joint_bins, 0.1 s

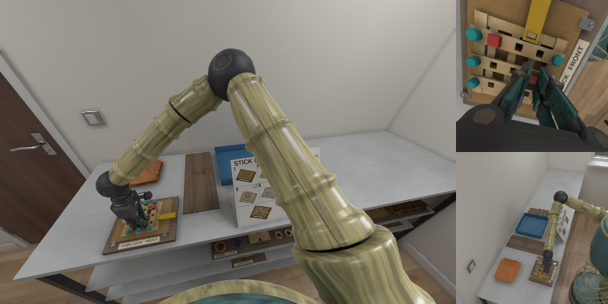R joints 120 -6 56 105 -64 -50 7, 552 241 903, 2 0 -100, -100 8 -2, 14. Torso joints 638. Base. Camera 134 -23 1501, 77 -21 -60, -27 -96 0

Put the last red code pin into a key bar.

128 128 128 128 128 128 128 56 128 128 128 128
